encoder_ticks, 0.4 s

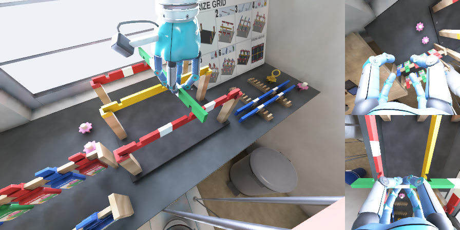R joints 84 39 -97 115 -98 67 -53, 344 -106 937, -3 0 -100, 84 -54 -2, 9, tips 0 -10 122, 10 0 122, 0 13 122, -12 0 122. L joints 61 69 -62 121 -95 87 0, 386 284 1016, 0 0 -100, 45 -89 -1, 49, tips 0 31 123, 31 0 123, 0 -31 123, -31 0 123. Torso joints 538. Base. Head -20 54. Camera 145 -25 1123, 55 -20 -81, -34 -94 0
3008,2490,950,3354,931,2812,1440,9,0,-10,122,10,0,122,0,13,122,-12,0,122,2742,2838,1347,3420,964,3043,2046,49,0,31,123,31,0,123,0,-31,123,-31,0,123,538,0,0,2048,1820,2661

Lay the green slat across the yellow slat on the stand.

3005,2486,945,3359,907,2808,1458,0,0,7,111,-17,0,102,1,-14,104,13,0,104,2742,2838,1347,3420,964,3043,2046,48,0,30,123,31,0,123,0,-31,123,-31,0,123,538,0,0,2048,1819,2661
